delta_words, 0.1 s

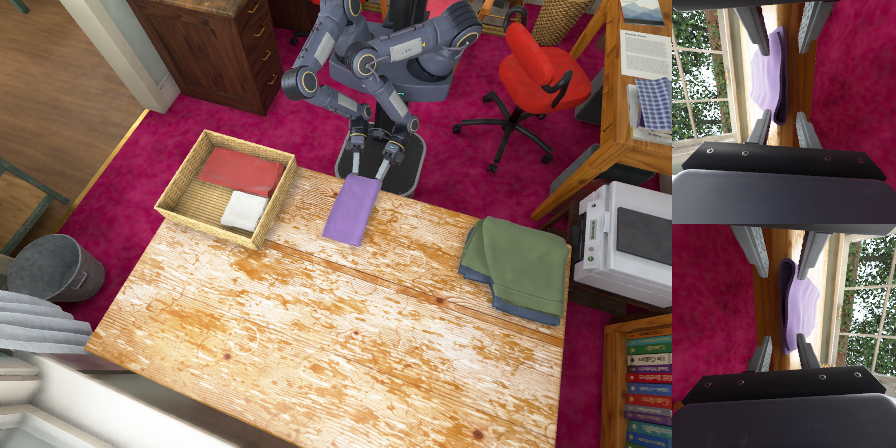R 33 1069 707, -10 38 -92, -4 -93 -37, 36. L 124 1070 676, -47 37 -80, 19 93 32, 36. Base. Camera 1837, -4 91 41, 100 4 0

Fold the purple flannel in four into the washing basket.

R left 3 down 1 near 7 tipaway 0 L left 3 down 1 near 7 tipaway 0
